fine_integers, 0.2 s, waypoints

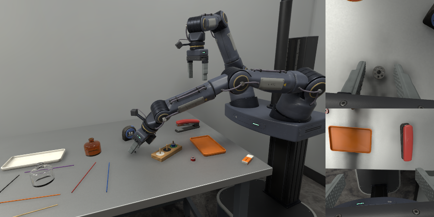R 442 -56 300, 0 0 -100, 0 -100 0, 110. L 773 -41 23, 42 -45 -79, -73 -68 0, 44. Camera 937 731 410, -36 -90 -27, -92 38 -6
44235,-5563,29999,31415,-23,-33,11000,77268,-4148,2313,25174,-11008,8707,4352

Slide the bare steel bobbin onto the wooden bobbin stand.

44216,-5557,30005,31413,-22,-17,11000,77297,-4063,1910,25181,-11009,8713,4352
